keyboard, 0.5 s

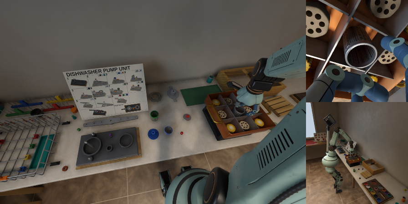R 439 503 317, 20 98 3, 96 -21 18, 63, tips 0 29 102, 39 22 153, -39 23 153. Base. Head -10 55. Camera 674, 0 82 57, 100 0 0

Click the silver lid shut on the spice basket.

> r56 w1 z4 index 2 1 0 middle -1 0 0
